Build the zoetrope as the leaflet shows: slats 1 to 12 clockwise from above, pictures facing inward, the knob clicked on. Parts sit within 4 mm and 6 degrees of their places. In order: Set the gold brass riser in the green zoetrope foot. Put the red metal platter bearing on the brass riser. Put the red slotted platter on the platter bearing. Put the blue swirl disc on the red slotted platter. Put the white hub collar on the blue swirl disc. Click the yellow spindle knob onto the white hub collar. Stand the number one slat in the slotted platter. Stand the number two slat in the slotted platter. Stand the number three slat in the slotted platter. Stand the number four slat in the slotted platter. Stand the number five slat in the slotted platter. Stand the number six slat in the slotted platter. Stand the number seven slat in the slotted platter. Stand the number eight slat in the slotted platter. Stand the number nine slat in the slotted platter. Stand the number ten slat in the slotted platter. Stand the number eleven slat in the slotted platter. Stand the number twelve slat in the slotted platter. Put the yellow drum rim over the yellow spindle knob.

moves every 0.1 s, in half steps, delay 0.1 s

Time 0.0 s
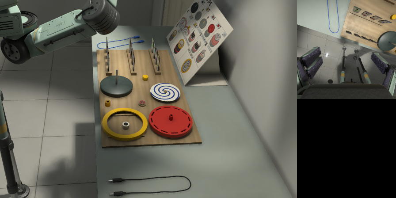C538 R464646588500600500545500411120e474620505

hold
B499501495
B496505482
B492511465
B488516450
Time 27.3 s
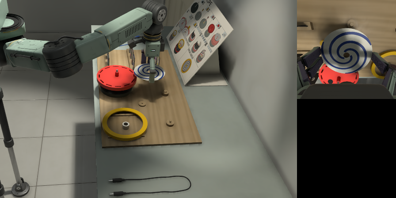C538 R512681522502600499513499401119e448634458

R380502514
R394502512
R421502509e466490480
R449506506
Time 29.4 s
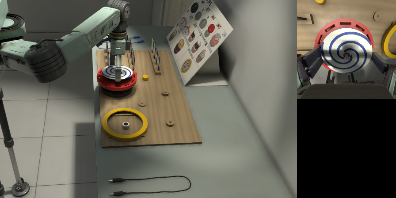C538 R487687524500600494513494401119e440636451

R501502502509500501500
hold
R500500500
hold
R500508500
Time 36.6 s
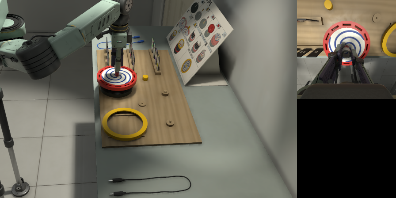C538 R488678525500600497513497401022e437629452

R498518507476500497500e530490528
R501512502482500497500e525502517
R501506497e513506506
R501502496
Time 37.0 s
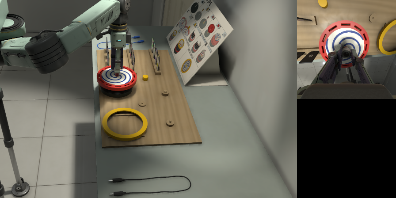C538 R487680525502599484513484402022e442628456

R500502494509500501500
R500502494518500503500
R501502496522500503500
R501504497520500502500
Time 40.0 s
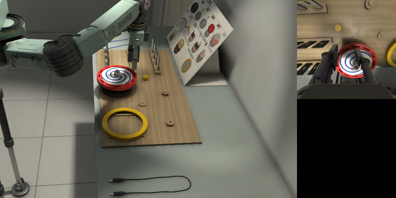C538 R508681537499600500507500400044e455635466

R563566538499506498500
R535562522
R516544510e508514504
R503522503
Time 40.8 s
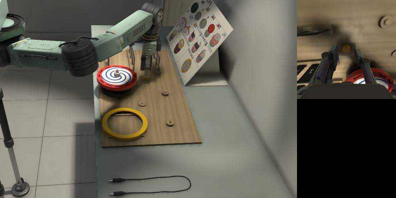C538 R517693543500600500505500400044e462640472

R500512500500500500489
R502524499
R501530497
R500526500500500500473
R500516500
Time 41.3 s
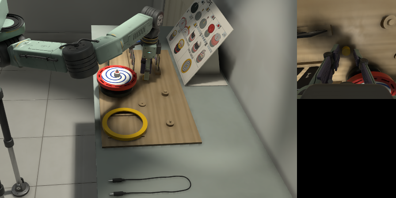C538 R517698543500600499505499400030e462642471

hold
hold
hold
hold
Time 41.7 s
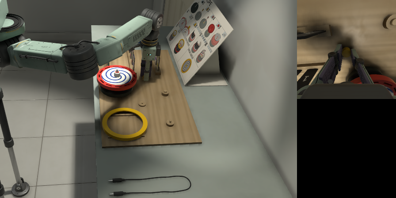C538 R517699543500600499504499400022e462643471

R500500500
R497478499
R490452495
R473424482
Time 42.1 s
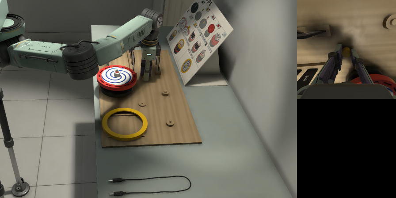C538 R516696543500600499505499400022e461640471

R452414469
R431420457
R415438448
R409456441
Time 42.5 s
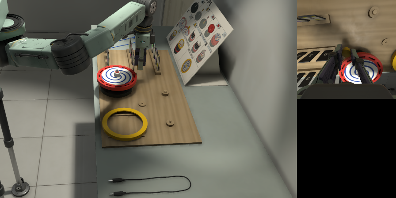C538 R505680536501600500505500400022e450633462

R414468444
R431484457
R455498473
R479510486
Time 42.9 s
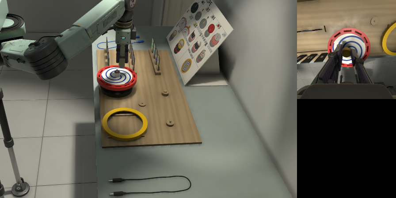C538 R489674525501600500505500400022e439632452

R492514494
hold
hold
hold
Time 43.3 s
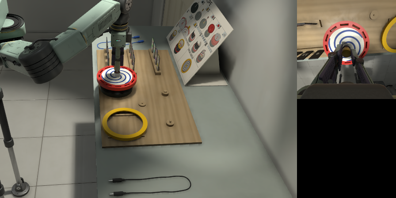C538 R488676524500600499505499400022e438633451

R500502500
R502506499
R502510499
R500510500
R500508500
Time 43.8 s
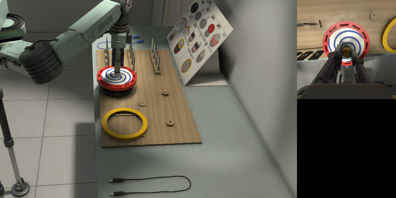C538 R488677524500600500505500400022e438634451

hold
hold
hold
R500504500e496494499
R500510500
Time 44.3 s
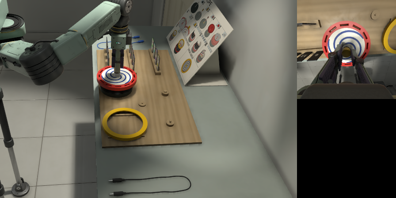C538 R488678524500600499505499400022e438634451

R500514500
R500518500
hold
hold
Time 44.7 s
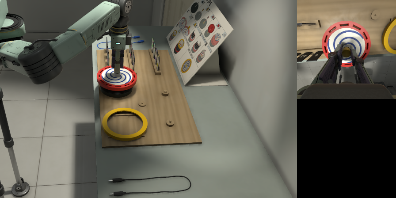C538 R488679524500600499504499400022e438633451

hold
R502506499
R500496500
R500494500
R500494500502500499500
hold
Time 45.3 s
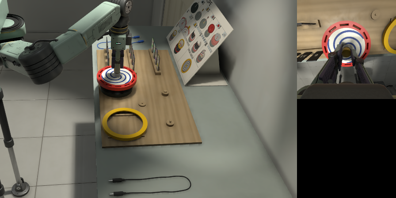C538 R488679524500600499505499400022e438634451

hold
R500494500500500500510
R500494500500500500507
R500496500
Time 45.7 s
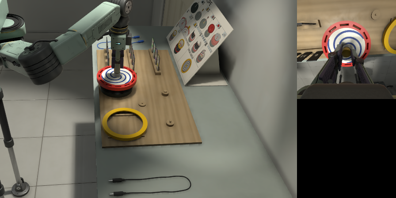C538 R488678524500600500505500400025e438633451

hold
R501494502
R501478502500502500500
R504472511500512500500
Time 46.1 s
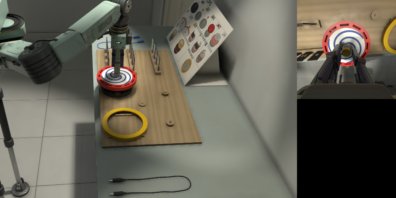C538 R488677525500600500504500400029e438632451

R509478527500528500500
R516490548500546500493
R522498567500566500500e547486546
R524504580500578500500e564506555
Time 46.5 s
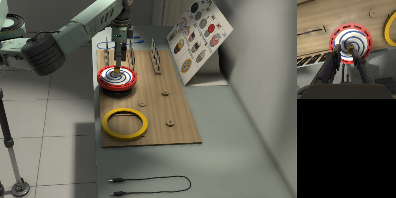C538 R490673530500600500486500401028e441628456

R526510584500584500500e564508559
R528510586501586497500e563510564
R529510587501588497500e556502568
R526512584502584499500e552508567
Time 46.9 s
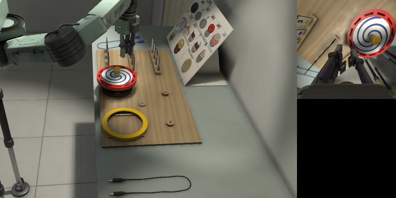C538 R495675547500600499432499426022e454629468

R524512580502580499500e543504566
R520510567502568499500e529494558
R516506548499550498500e520496542
R510502530501530497500e517508526
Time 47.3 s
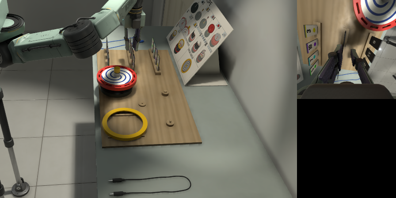C538 R500677563499600500404499473022e463629482

R504502513502512499500
hold
hold
R500500500499500498500
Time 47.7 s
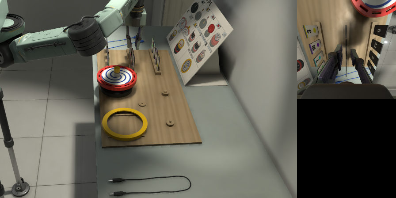C538 R501677567500600500401500487022e465630486

hold
R500500500500500500500
R502510499500500500491
R504528499
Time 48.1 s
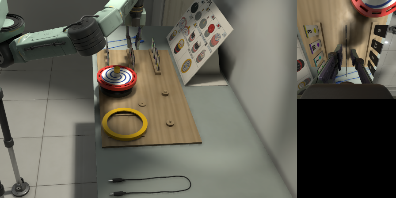C538 R501677567500600500401500487022e465630486

R504540499
R502542499
R502532499500500500487
R500516500
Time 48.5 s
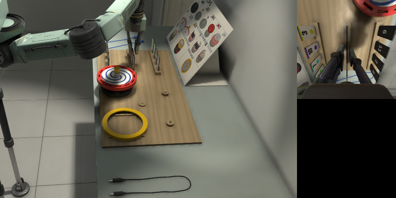C538 R502684567500600500401500487013e466633485

hold
hold
hold
hold
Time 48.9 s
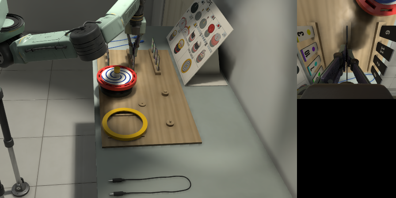C538 R502686567500600500401500487002e466633485

hold
hold
R502486499
R502462499
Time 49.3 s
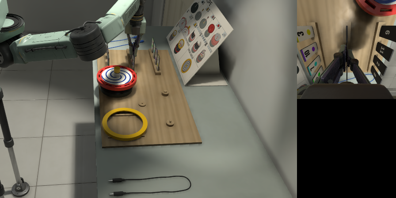C538 R502686567500600500401500487002e467633485

R500434500
R500414500
R499416498
R501436496
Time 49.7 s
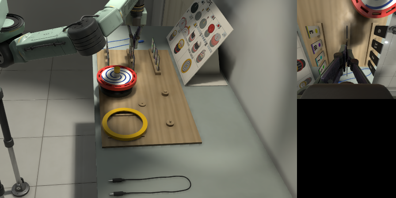C538 R502672567501600500401501487002e464626487

R502458474
R503474444
R504488410
R506496389
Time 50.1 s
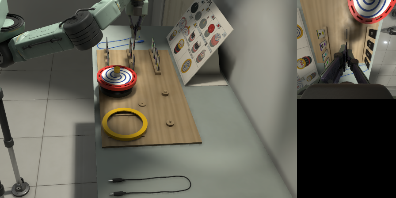C538 R502664562501600500401501487002e462624484

R507502380
R507504380
R506504397
R505504425
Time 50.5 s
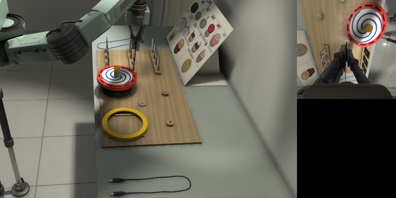C538 R504664538501600500401501487002e452628467

R503502453
R501502479
hold
hold
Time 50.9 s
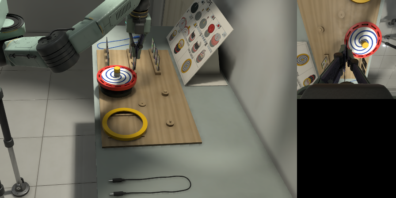C538 R504664526500600500401500487002e448630461

hold
R500520500
R502540499
R501544497
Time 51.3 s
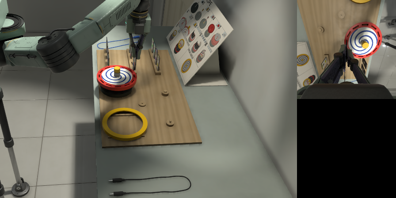C538 R504667527500600500401500487002e448632460

R500534500
R498528501
R500524500
R500514500
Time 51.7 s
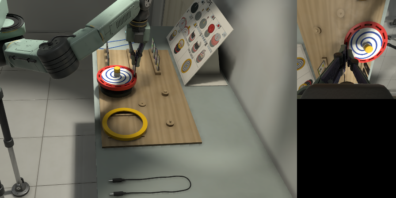C538 R504674526500600500401500487002e448635459

hold
R500500500
hold
hold
hold
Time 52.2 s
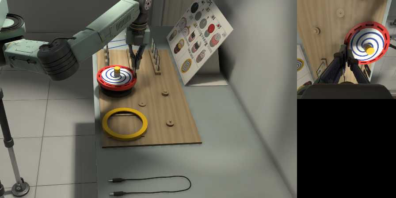C538 R504675526500600500401500487002e448635458

R500500500500500500510
R500500500500500500507
hold
hold
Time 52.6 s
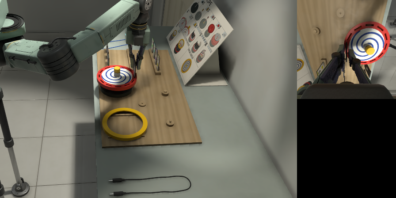C538 R504675526500600500401500487013e448635458

R500486500500500500509
R500460500
R497448505
R493454511
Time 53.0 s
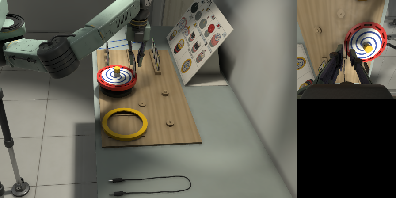C538 R504669527501600500401501487022e448632460

R483476531
R464494558
R448512586
R441522602
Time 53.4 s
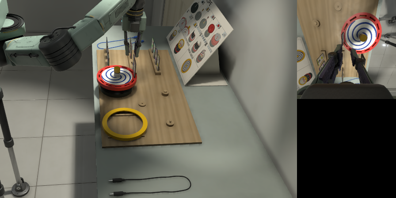C538 R498666538501600500401501487022e450629464

R435528610
R433530610
R434532608e549512560
R433532610e552516569
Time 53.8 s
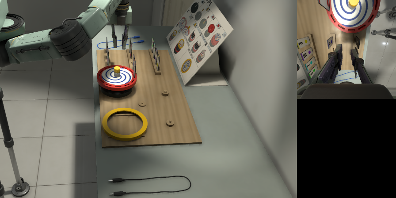C538 R484673561501600499401501487022e459627476

R445528594503500501500
R458520571e528502552
R475512544e524514534
R490506520
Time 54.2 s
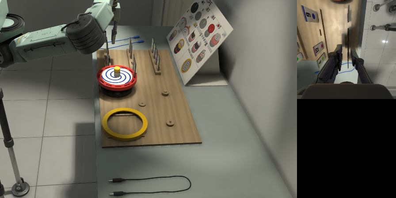C538 R475677575500600499401500487022e464628486

hold
hold
hold
hold
R499518498500500500491
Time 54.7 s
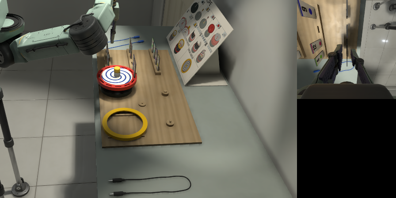C538 R474677577500600500401500487022e466629488

R499536496
R501544497
R502538499500500500481
R500524500
